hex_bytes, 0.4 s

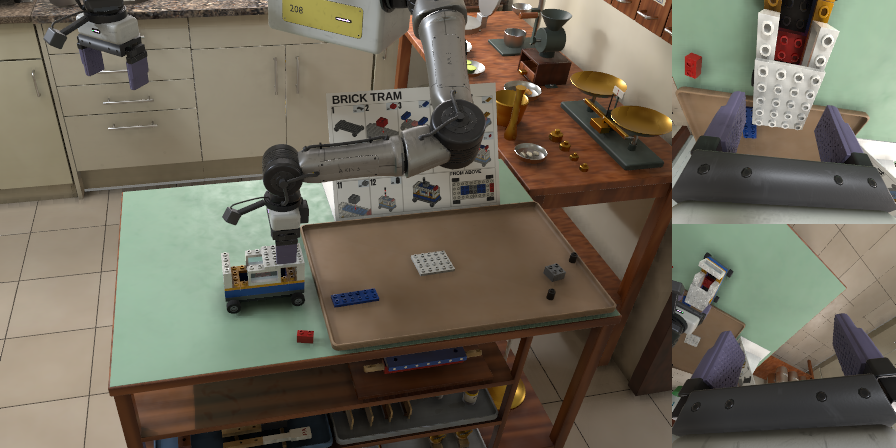R -375 521 1101, 0 100 0, -88 0 47, 94. L -74 828 1007, 0 100 0, -20 -1 98, 74. Base. Camera 958, 2 61 79, 100 -4 0

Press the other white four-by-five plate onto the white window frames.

80080080080080080000044C84A7B58098087D4378800800800
